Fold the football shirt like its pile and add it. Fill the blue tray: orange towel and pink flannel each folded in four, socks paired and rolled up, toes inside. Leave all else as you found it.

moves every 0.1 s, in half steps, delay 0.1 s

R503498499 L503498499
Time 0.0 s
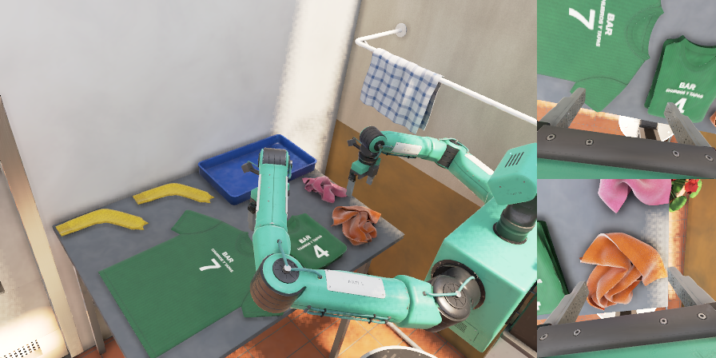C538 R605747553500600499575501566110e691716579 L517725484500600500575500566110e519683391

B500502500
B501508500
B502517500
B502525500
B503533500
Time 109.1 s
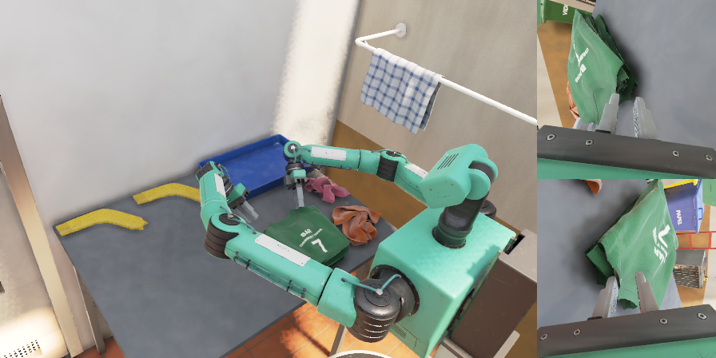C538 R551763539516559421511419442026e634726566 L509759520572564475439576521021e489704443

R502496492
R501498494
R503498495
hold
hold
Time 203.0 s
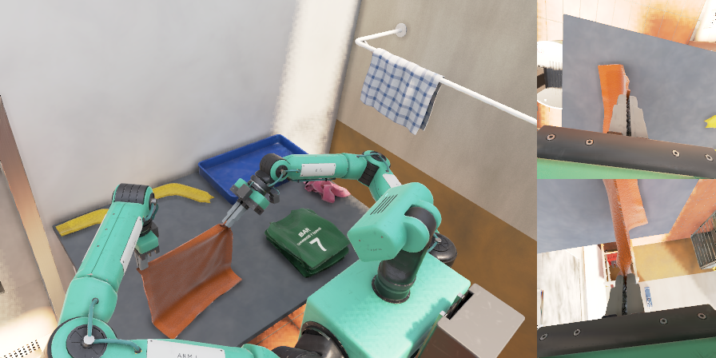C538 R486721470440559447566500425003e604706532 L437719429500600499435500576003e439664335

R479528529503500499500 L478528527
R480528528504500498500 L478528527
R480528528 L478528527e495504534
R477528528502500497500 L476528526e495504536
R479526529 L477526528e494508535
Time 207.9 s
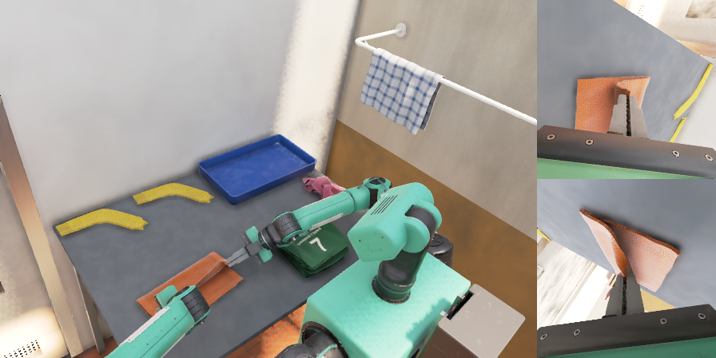C538 R491766470420556478558560445003e615733530 L446764425451575545445434551003e434696320

R521528484509500508500 L520528481510500510500
R520526486508502507500 L519526483508500509500
R517524487 L517524487507500508500
R512518491503500502500 L512518491504500505500e499526497
R510512494503500502500e501508498 L507514492502500504500e502526492
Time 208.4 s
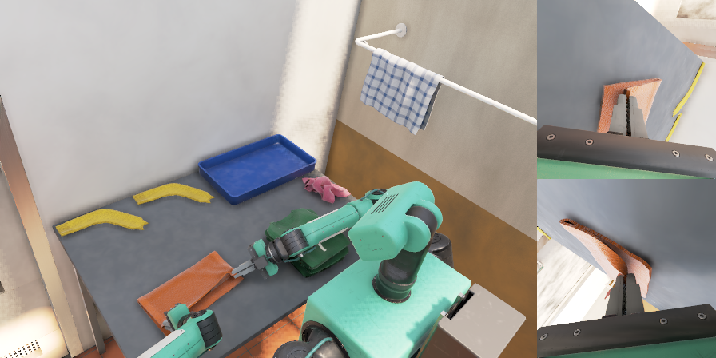C538 R495773467418553481555566448003e619742527 L451772422446568550451426546003e434705319

R506506497e503504499 L506506494
L504500498502500501500
hold
R503498499
hold
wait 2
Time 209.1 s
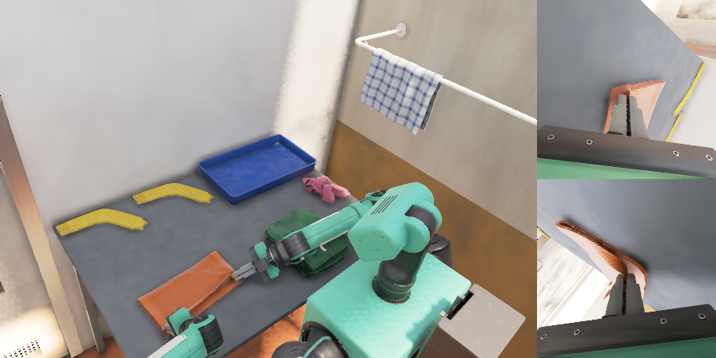C538 R496774466417553481554566449003e619743527 L451773421446567551451426546003e434707318

hold
L502496501
R503500502
L500498500
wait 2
L503498499
R503498499
R505498496
R507500492
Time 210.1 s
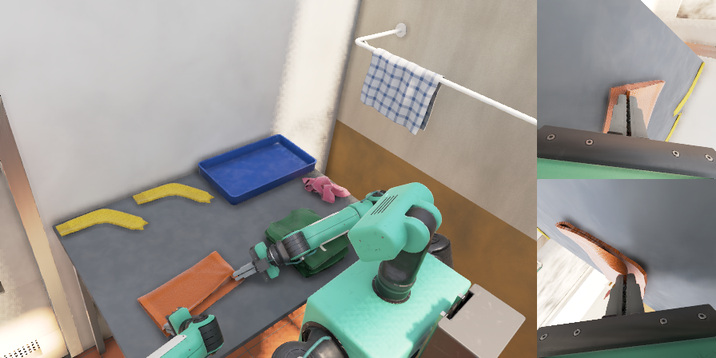C538 R496774466417553481554566449003e619743527 L451773421446567551451426546003e434707318

R507500492
R506500494
hold
R503498499
hold
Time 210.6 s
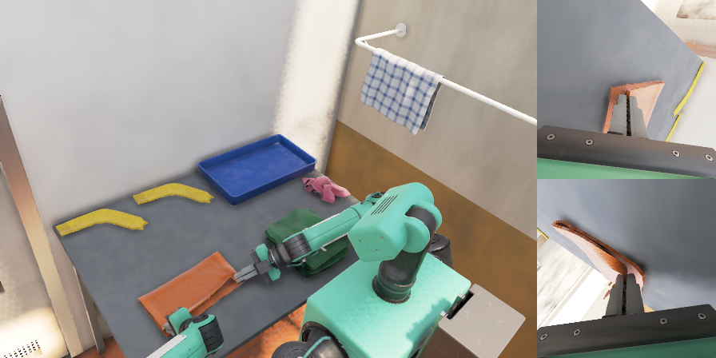C538 R497775465417553481554566449003e619744526 L451773421446567551451426546003e434707318

hold
R503498499502500501513 L503498499500500500514
hold
hold
hold
hold
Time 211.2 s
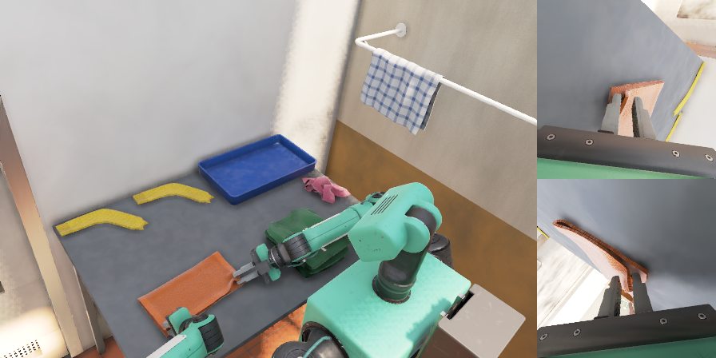C538 R497775465417553482554567449016e620744526 L451773421446567551451426546017e434707318

hold
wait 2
R512496500 L503496495495500497500
R522490498 L504492489490500490500
R528484500 L506484481484502484500
R528480500498500499500 L507480476480504479500
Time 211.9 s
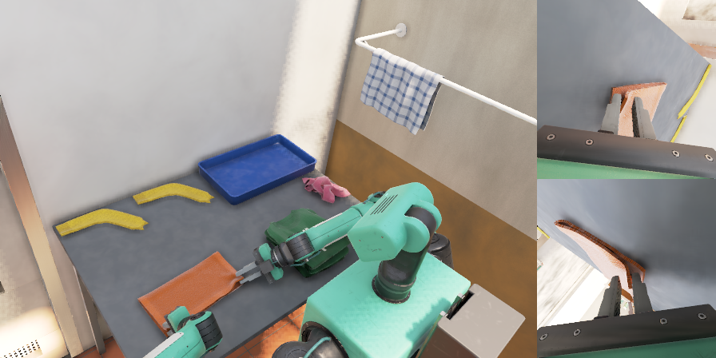C538 R499773465417553482554567449016e621743527 L451772419450573547447431550017e434706317

R522476506501500489500 L504478481479508481500
R516472509503502479500 L497476485478510485500
R513470510504504472500 L492474486478514485500
R512468507504502468500e457426519 L492470486480516486500
R512462507504502468500e453422514 L492466486479516488500
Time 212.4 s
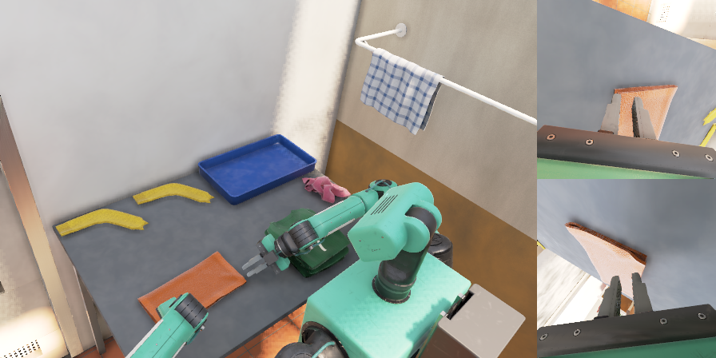C538 R504767467427566484564558449016e620733530 L451766415467588535444452567017e438701310

R511458509504504468500 L492462486479514488500
R509462505505504471500 L491464488482514487500
R505464503505502475500 L491468488485512489500
R503470502504502481500 L493472492488510493500
R503478502502502488500 L497478494490506494500
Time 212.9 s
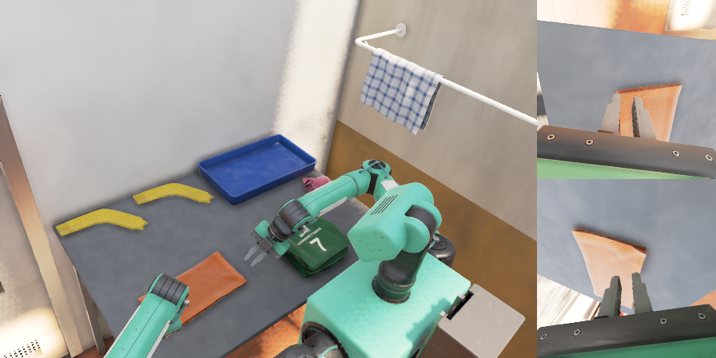C538 R506757469447584489576541450016e608715533 L448757411480595523449470581017e439698308

R504488500499500493500 L499488497
hold
hold
L503498499
R500498500502500501540 L503498499500502500500
R495498497504494498540
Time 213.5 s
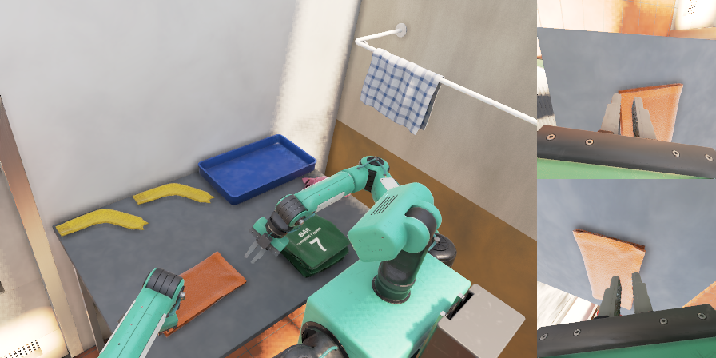C538 R506755469451586489578538450016e606712532 L447755411483597520450474583017e439697309

R490498494507486495540 L500498500
R480500491508478493523 L498496499497502501500
R474502490511474493500 L499496497
R472502489512472491500 L498494499498502499500
R470502488512470491500 L497492498498504499500
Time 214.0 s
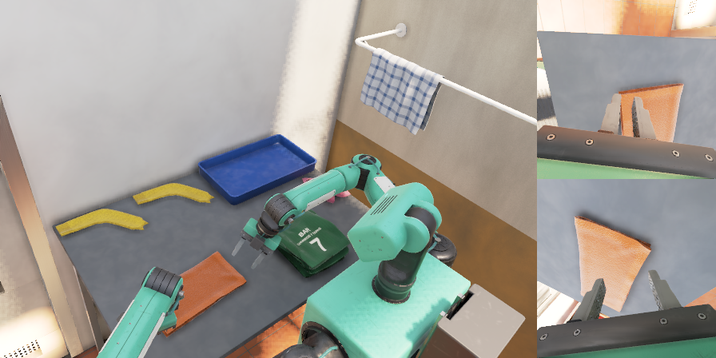C538 R500756466459591488588536470060e595708530 L446754410483597518452476584017e439696309

R469502489512470491500e449480485 L495492497
R471504490512472491500 L495492497500502500500e502494501
R469504489512472491500 L494490499498504499500
R469506489512470491500 L492488498
R469506489512470491500 L489488499497502501500
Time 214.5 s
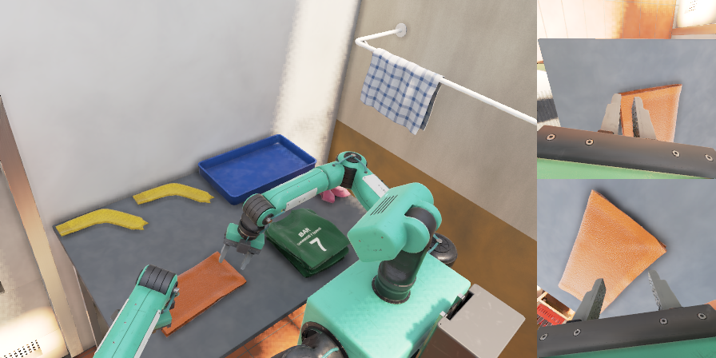C538 R490757463471595489596529500060e581704525 L444752410485597518454477586017e439696308

R469508489514472492500 L489488499497502501500
R467508488514472492500 L491486500498504499500
R468508491512472491500 L489486499
R466510490511472493500 L489486499500502500500
R467512488511472493500 L489484499497504501500
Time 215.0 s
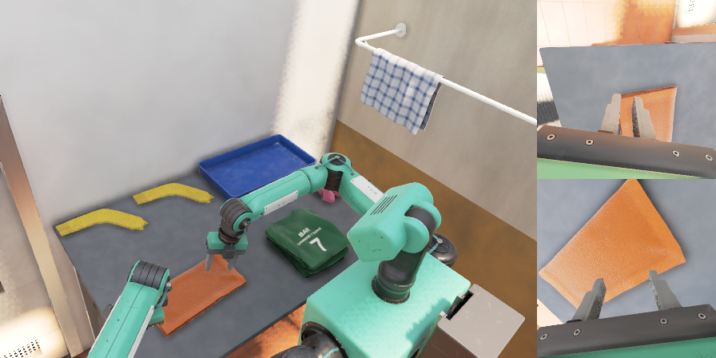C538 R482760461481598494594520527060e570702519 L441750410486598517456479587017e439695308

R467512488510472490500 L487482499497504501500
R466514490510470490500 L483480502498504499500
R466522490509470489500 L479474504497506498500
R466528490505472487500 L475466507496508500500
R467530493504474489500 L476464509497508501500
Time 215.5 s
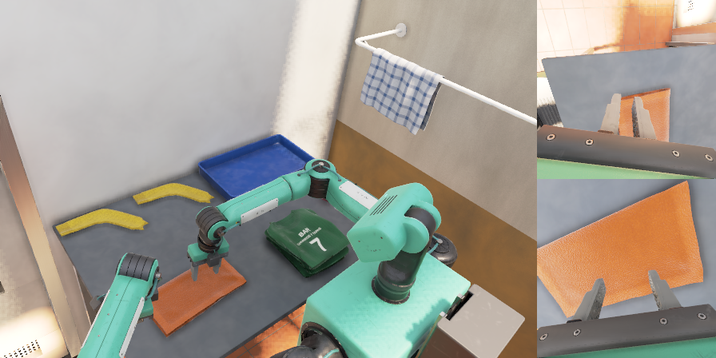C538 R472765458492600498584508554060e557703509 L435744410487598514460482590017e439694309

R472528493503478490500 L477468508497508501500
R479522493504484493500 L483472506498506499500
R487516495503488495500 L488478505498504499500
R494508499501492498500 L495488501
hold
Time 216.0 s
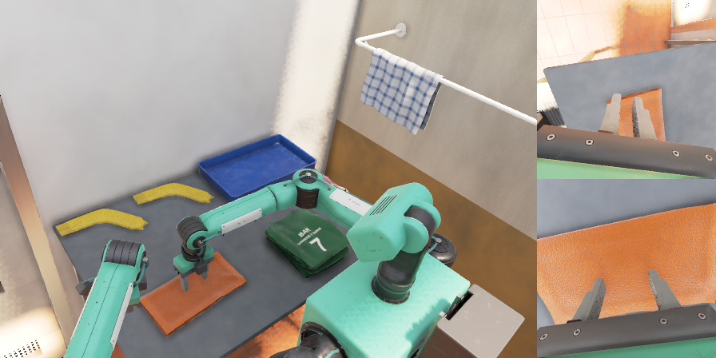C538 R465772456500600500574500567060e547706500 L430737412489599513466484592017e438692312

hold
hold
R503500499
R503504499
R504508498
R502510497
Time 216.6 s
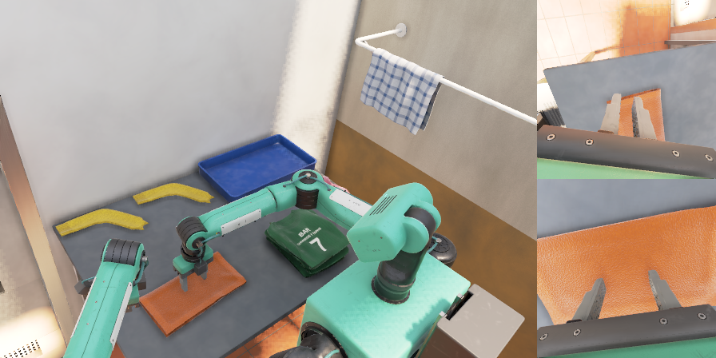C538 R465773456500600500574500568060e547707500 L430737412489598513465484592017e438691312

R502510497
R502510497
R504510498
R504510498
R504508498
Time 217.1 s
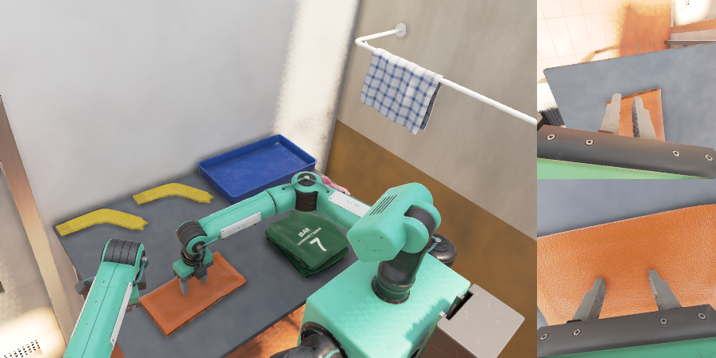C538 R465776456500600500574500568060e547708499 L430737412489598513465484592017e438691312

R502504497
hold
hold
hold
R504500500
R503502499
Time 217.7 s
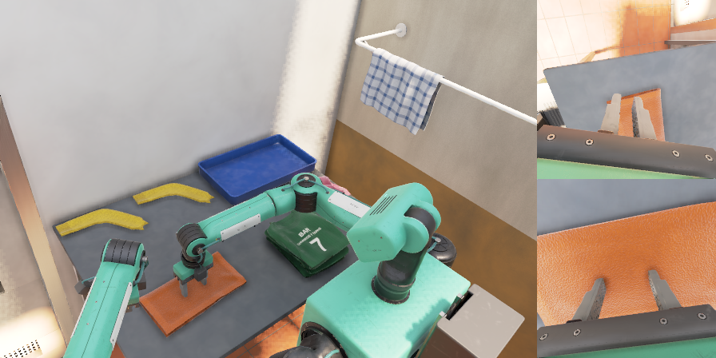C538 R465778455500600500574500568060e547709499 L430737412489598513465484592017e438691312

R502504501
R502506501
R503506499
R503504499
hold
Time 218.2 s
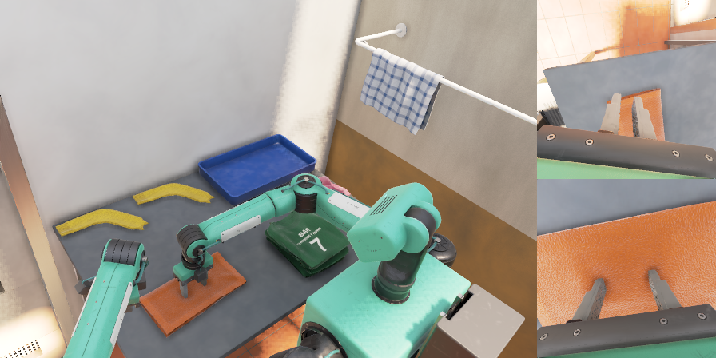C538 R465779455500600500574500568060e547710499 L430737412489598513465484592017e438691312

R502504501
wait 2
R503504499500502500490
R503504499500502500490
R503504499500500500490
R503504502501500498490
hold
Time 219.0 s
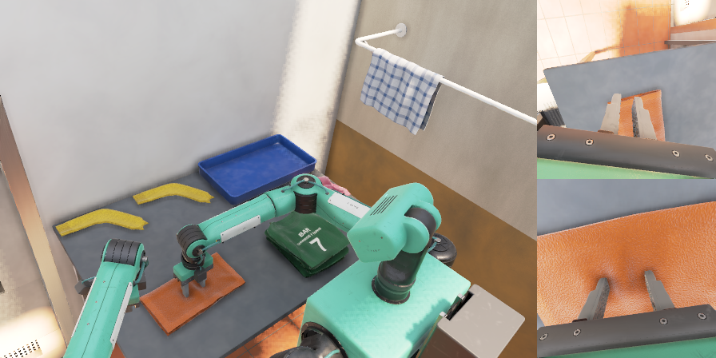C538 R465779455500600500574500567041e546710499 L430737412489598513465484592017e438691312

R503504499500500500503
hold
hold
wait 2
R503504502500500500490
R503504502500500500490
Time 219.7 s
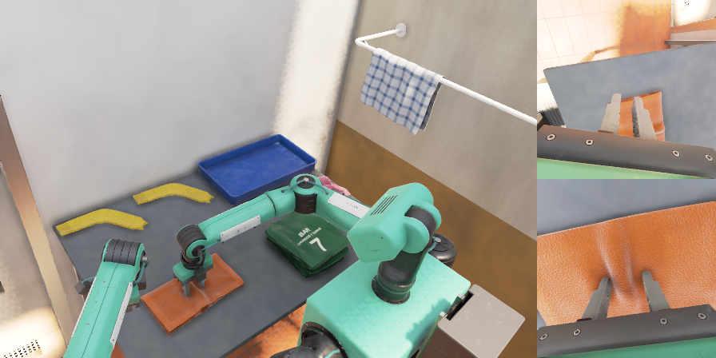C538 R465779455500600500574500567043e546710499 L430737412489598513465484592017e438691312

R503504499500500500490
R503504499
R503504499500500500497
hold
hold
